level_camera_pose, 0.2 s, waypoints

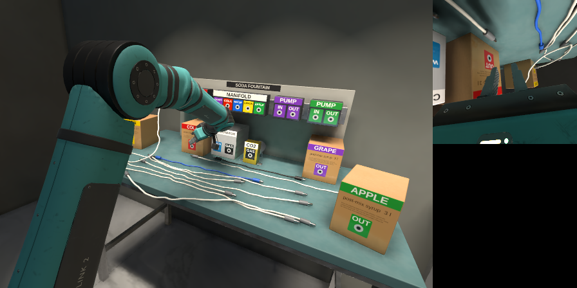R -88 316 989, -54 62 56, -66 9 -74, 26. Base. Camera 1198, 2 31 95, 100 -6 0
R478579497446562556434509426026 B500500500

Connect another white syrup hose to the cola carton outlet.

R481584500431563537456505410026
